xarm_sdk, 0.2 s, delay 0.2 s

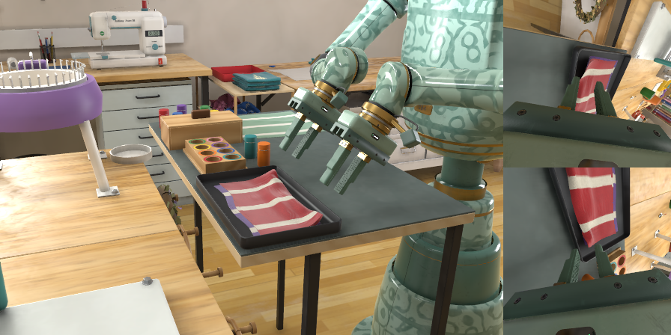R 486 6 78, 58 1 -81, 81 0 58, 28. L 493 203 77, 58 0 -82, 82 -1 58, 27. Base. Camera 936 944 427, -33 -87 -35, -93 35 1
right.set_servo_cartesian([485.8, 6.0, 78.1, 144.5, -0.4, 90.5])
right.set_gripper_position(213)
left.set_servo_cartesian([492.5, 202.6, 76.8, 144.8, -0.4, 89.8])
left.set_gripper_position(210)
base.move(0.0, 0.0, 0.0)

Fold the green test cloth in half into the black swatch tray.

right.set_servo_cartesian([443.8, -29.2, 84.9, 152.9, -0.5, 90.0])
right.set_gripper_position(260)
left.set_servo_cartesian([450.6, 167.6, 83.2, 153.4, -0.6, 89.8])
left.set_gripper_position(263)
